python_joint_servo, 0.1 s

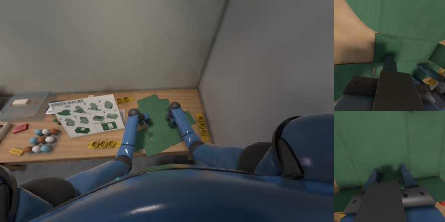R joints -11 14 76 9 -90 -96, 497 -96 17, -5 14 -99, 95 30 0, 60. L joints -9 11 78 18 -81 25, 521 76 23, 11 -33 -94, 29 -89 34, 0. Torso joints 753. Base. Camera 94 -9 868, 52 -8 -85, -15 -99 0
right.servo_j([-0.199, 0.236, 1.323, 0.153, -1.578, -1.677])
right.gripper.move(0.060)
left.servo_j([-0.158, 0.199, 1.361, 0.316, -1.406, 0.440])
left.gripper.move(0.000)
torso.move(0.753)
base.move(0.000, 0.000, 0.000)

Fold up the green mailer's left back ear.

right.servo_j([-0.195, 0.240, 1.283, 0.162, -1.546, -1.686])
right.gripper.move(0.061)
left.servo_j([-0.255, 0.109, 1.521, 0.182, -1.519, 0.557])
torso.move(0.751)
